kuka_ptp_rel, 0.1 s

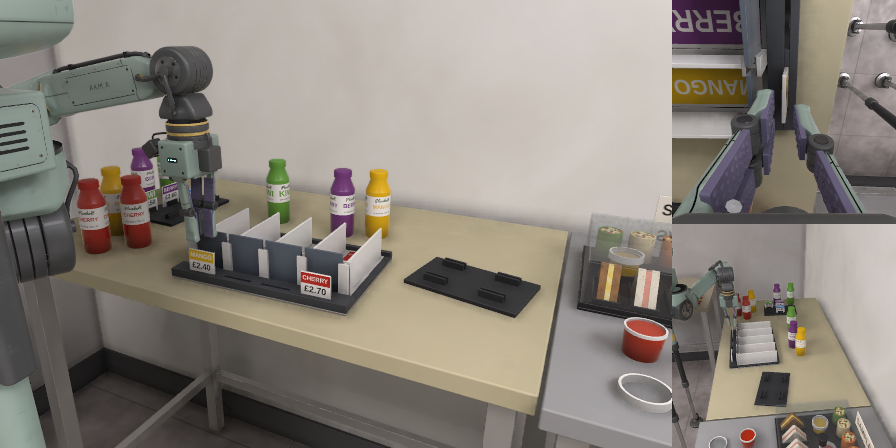R joints -63 102 58 139 -122 -100 5, 488 -48 943, 0 -2 -100, -100 -5 0, 16. Torso joints 592. Base. Camera -127 -595 1241, 85 41 -34, 44 -90 1

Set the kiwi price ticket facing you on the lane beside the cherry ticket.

PTP_REL {A1 -1.74, A2 1.52, A3 -1.03, A4 -2.99, A5 -1.13, A6 -1.67, A7 0.03}
